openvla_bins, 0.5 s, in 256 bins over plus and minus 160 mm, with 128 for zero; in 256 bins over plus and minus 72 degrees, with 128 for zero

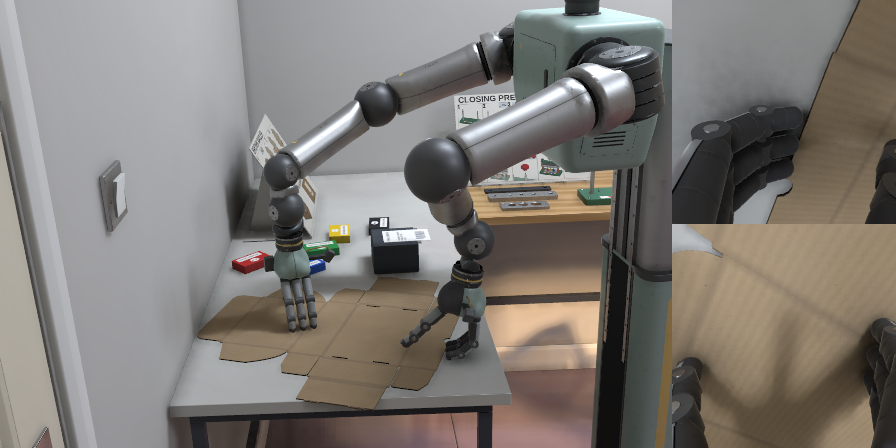R -91 187 1773, 5 94 34, 28 31 -91, 126, tips 0 -76 145, 23 74 146, 0 74 146, -23 74 146. L 226 248 1582, -14 94 31, -99 -16 4, 67, tips 0 89 138, 23 4 138, 0 4 138, -23 2 137. Base. Camera 1598, -6 -94 -34

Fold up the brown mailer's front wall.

128 128 128 128 128 128 255 128 128 128 128 128 128 128 128 128 128 128 128 126 114 123 131 128 128 135 128 128 128 128 128 128 128 128 128 128 134 126 128 128 128
